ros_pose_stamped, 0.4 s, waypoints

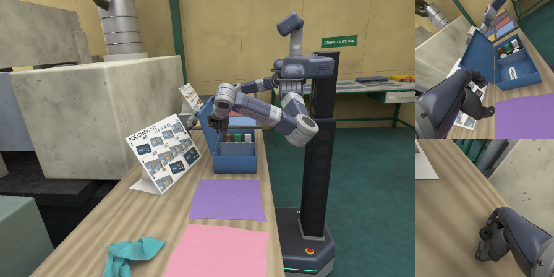R 726 -147 -4, 0 0 -100, 97 24 0, 26, tips 17 18 106, 16 75 107, 6 44 74, -10 40 66, -21 39 60. L 381 412 267, 6 -17 -98, -34 92 -18, 55, tips 15 -12 124, 24 -82 125, 6 -82 125, -10 -40 66, -21 -40 60. Base. Camera 256 1344 603, 18 -92 -35, -98 -17 -8
right_pose: {position: {x: 0.7257, y: -0.1473, z: -0.0042}, orientation: {x: 0.615, y: 0.788, z: 0.000, w: 0.003}}
right_gripper: {position: 0.0259}
right_thumb: {thumb_x: 0.0166, thumb_y: 0.0185, thumb_z: 0.1062}
right_index: {index_x: 0.0163, index_y: 0.0750, index_z: 0.1072}
right_middle: {middle_x: 0.0056, middle_y: 0.0436, middle_z: 0.0744}
right_ring: {ring_x: -0.0101, ring_y: 0.0403, ring_z: 0.0660}
right_little: {little_x: -0.0213, little_y: 0.0388, little_z: 0.0600}
left_pose: {position: {x: 0.3808, y: 0.4125, z: 0.2668}, orientation: {x: -0.177, y: 0.980, z: -0.087, w: 0.016}}
left_gripper: {position: 0.0548}
left_thumb: {thumb_x: 0.0148, thumb_y: -0.0119, thumb_z: 0.1244}
left_index: {index_x: 0.0237, index_y: -0.0817, index_z: 0.1249}
left_middle: {middle_x: 0.0060, middle_y: -0.0816, middle_z: 0.1249}
left_ring: {ring_x: -0.0103, ring_y: -0.0402, ring_z: 0.0663}
left_little: {little_x: -0.0212, little_y: -0.0396, little_z: 0.0599}
base: {forward: 0.0000, left: 0.0000, turn_left: 0.000}

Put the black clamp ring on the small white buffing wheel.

right_pose: {position: {x: 0.7248, y: -0.1470, z: -0.0071}, orientation: {x: 0.615, y: 0.788, z: -0.002, w: 0.001}}
right_gripper: {position: 0.0179}
right_thumb: {thumb_x: 0.0166, thumb_y: 0.0229, thumb_z: 0.1062}
right_index: {index_x: 0.0166, index_y: 0.0671, index_z: 0.1072}
right_middle: {middle_x: 0.0056, middle_y: 0.0437, middle_z: 0.0745}
right_ring: {ring_x: -0.0102, ring_y: 0.0395, ring_z: 0.0659}
right_little: {little_x: -0.0211, little_y: 0.0392, little_z: 0.0596}
left_pose: {position: {x: 0.3810, y: 0.4124, z: 0.2668}, orientation: {x: -0.177, y: 0.980, z: -0.087, w: 0.016}}
left_gripper: {position: 0.0549}
left_thumb: {thumb_x: 0.0148, thumb_y: -0.0113, thumb_z: 0.1245}
left_index: {index_x: 0.0237, index_y: -0.0819, index_z: 0.1250}
left_middle: {middle_x: 0.0060, middle_y: -0.0811, middle_z: 0.1252}
left_ring: {ring_x: -0.0104, ring_y: -0.0403, ring_z: 0.0664}
left_little: {little_x: -0.0208, little_y: -0.0395, little_z: 0.0599}
base: {forward: 0.0002, left: 0.0000, turn_left: 0.000}
